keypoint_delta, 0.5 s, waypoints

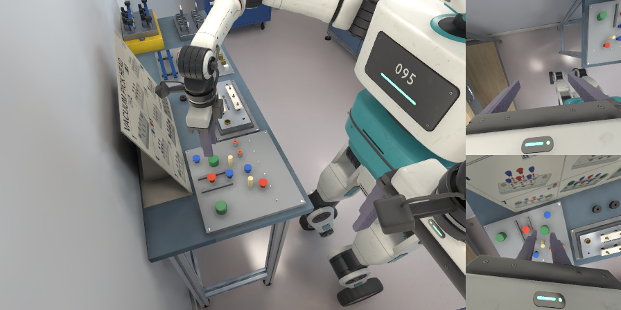R -85 570 486, 0 100 1, 14 -1 99, 35. L 204 404 114, 0 100 0, -30 0 95, 128. Base. Camera 653, -3 78 62, 100 4 0

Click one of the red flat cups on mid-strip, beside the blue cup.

R501524444504499498494500499 L500500500500500500500501500 B500500500
